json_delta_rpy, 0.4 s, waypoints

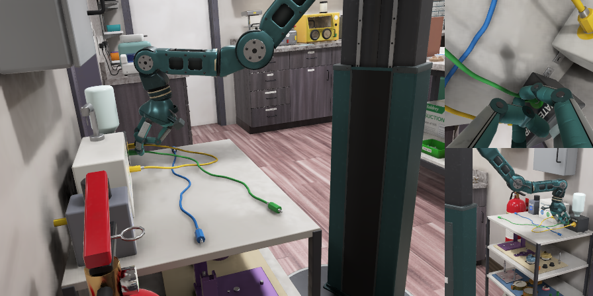R 452 -374 41, 43 -22 -87, 77 -42 48, 16, tips 0 29 106, 9 5 146, -8 5 146. Base. Camera 897 448 350, -63 -70 -33, -73 68 -7

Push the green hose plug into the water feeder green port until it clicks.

{"arm": {"position": {"x": 7.6, "y": -4.7, "z": 1.3}, "rotation": {"roll": -0.8, "pitch": -0.9, "yaw": 0.2}, "grip": 0.01, "thumb": {"thumb_x": 0.0, "thumb_y": -0.1, "thumb_z": -0.3}, "index": {"index_x": -13.1, "index_y": -7.1, "index_z": -7.7}, "middle": {"middle_x": 13.6, "middle_y": -7.2, "middle_z": -8.9}}, "base": {"forward": 0.2, "left": 0.0, "turn_left": 0.0}}
